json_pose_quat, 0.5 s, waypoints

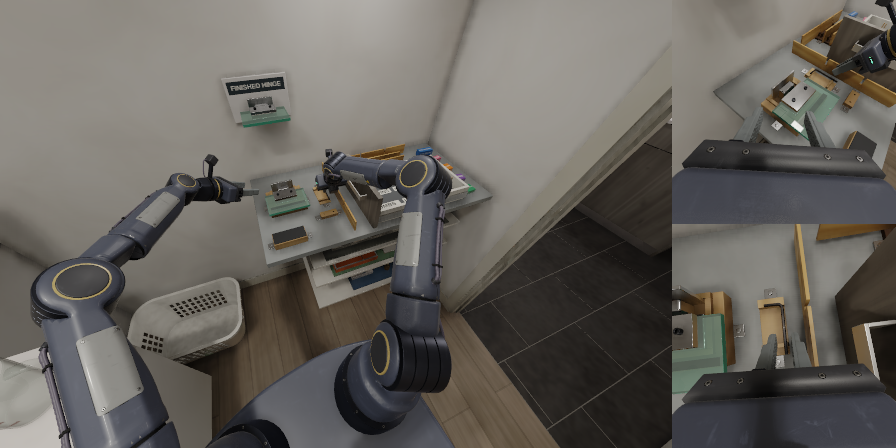R 697 -366 61, 53 -11 -84, -19 -98 0, 20. L 736 -73 152, 39 -74 -55, -88 -47 0, 60. Base. Head -29 48. Camera 44 -40 654, 58 -33 -74, -49 -87 0
{"right": {"position": [0.697, -0.366, 0.061], "rotation": [0.029, 0.955, -0.091, 0.282], "gripper": 0.020}, "left": {"position": [0.736, -0.073, 0.152], "rotation": [0.246, 0.754, -0.452, 0.408], "gripper": 0.060}, "base": [0.000, 0.000, 0.000], "head": [-0.509, 0.835]}

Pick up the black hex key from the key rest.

{"right": {"position": [0.707, -0.369, 0.022], "rotation": [0.024, 0.955, -0.085, 0.282]}}
